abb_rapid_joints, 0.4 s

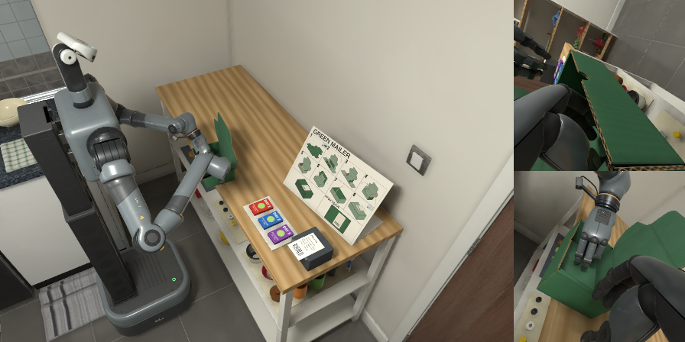R joints -4 51 -11 131 70 -64 -40, 452 -189 968, 19 7 -98, 30 94 12, 40, tips 16 19 123, 26 75 125, 6 75 124, -13 40 66. L joints 14 33 -44 115 46 -55 -55, 476 8 882, 42 -8 -90, 13 99 -3, 31, tips 16 -23 123, 26 -70 124, 6 -71 124, -13 -40 67. Torso joints 745. Base. Camera 48 -1223 2113, 34 62 -71, 87 -48 0
T_ROB_R: MoveAbsJ [-3.9,51.2,-11.0,130.6,70.3,-63.6,-39.9], vmax, fine, tool0;
T_ROB_R: g_MoveTo 40.1;
T_ROB_R: Set_thumb [16.4,18.6,123.5];
T_ROB_R: Set_index [26.1,75.1,124.8];
T_ROB_R: Set_middle [5.6,75.3,124.4];
T_ROB_R: Set_ring [-13.1,40.2,66.4];
T_ROB_L: MoveAbsJ [13.5,33.2,-44.0,115.0,46.1,-54.7,-54.9], vmax, fine, tool0;
T_ROB_L: g_MoveTo 30.5;
T_ROB_L: Set_thumb [16.3,-23.2,123.5];
T_ROB_L: Set_index [25.6,-69.9,124.2];
T_ROB_L: Set_middle [5.6,-70.6,124.5];
T_ROB_L: Set_ring [-13.1,-39.9,66.9];
Set_torso [745.2];
Set_base [0.0,0.0,0.0];

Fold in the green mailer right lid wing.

T_ROB_R: MoveAbsJ [-4.6,52.5,-3.4,126.7,77.2,-67.5,-31.5], vmax, fine, tool0;
T_ROB_R: g_MoveTo 51.3;
T_ROB_R: Set_thumb [16.4,11.5,123.5];
T_ROB_R: Set_index [26.9,82.0,124.8];
T_ROB_R: Set_middle [5.6,81.6,124.5];
T_ROB_R: Set_ring [-13.2,40.0,66.4];
T_ROB_L: MoveAbsJ [13.7,33.2,-44.5,113.6,45.6,-55.0,-55.2], vmax, fine, tool0;
T_ROB_L: g_MoveTo 29.0;
T_ROB_L: Set_thumb [16.4,-23.1,123.5];
T_ROB_L: Set_index [25.6,-66.6,124.2];
T_ROB_L: Set_middle [5.6,-70.4,124.4];
T_ROB_L: Set_ring [-13.2,-39.8,66.9];
Set_torso [744.1];
